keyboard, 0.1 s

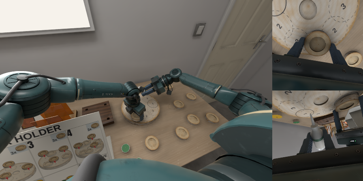R 44 417 456, -85 52 -9, 11 0 -99, 29. L 3 489 345, 12 99 12, 71 0 -70, 69. Base. Head -21 42. Camera 541, 0 66 75, 100 0 0

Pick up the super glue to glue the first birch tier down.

R> x28 L> f2 x14
